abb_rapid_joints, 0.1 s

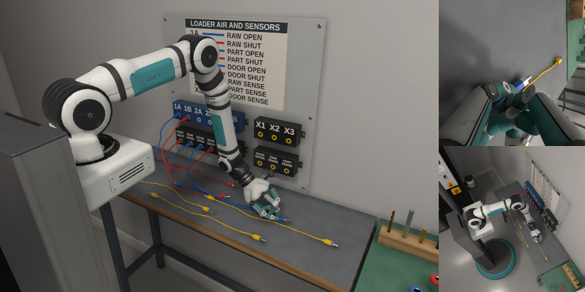R joints 12 74 94 87 -45 54, 526 -285 897, 2 -73 -68, -93 -27 26, 12, tips 0 -4 144, -14 4 120, 15 22 108, -5 10 148, 20 7 92. Torso joints 933. Base. Camera -322 -642 1646, 73 51 -46, 56 -83 -4
MoveAbsJ [12.4,74.4,94.1,86.5,-45.4,53.8], vmax, fine, tool0;
g_MoveTo 12.1;
Set_thumb [0.0,-4.4,144.3];
Set_index [-13.7,3.9,120.4];
Set_middle [15.5,22.2,108.2];
Set_ring [-4.9,9.6,148.2];
Set_little [20.0,6.9,91.8];
Set_torso [932.6];
Set_base [0.0,0.0,0.0];

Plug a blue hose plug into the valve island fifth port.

MoveAbsJ [12.4,74.5,94.0,86.6,-45.4,53.7], vmax, fine, tool0;
g_MoveTo 8.6;
Set_thumb [0.0,-4.5,142.8];
Set_index [-15.0,4.8,118.4];
Set_middle [15.5,22.3,108.1];
Set_ring [0.2,-5.2,139.5];
Set_little [20.1,6.8,93.3];
Set_base [0.1,0.0,0.0];
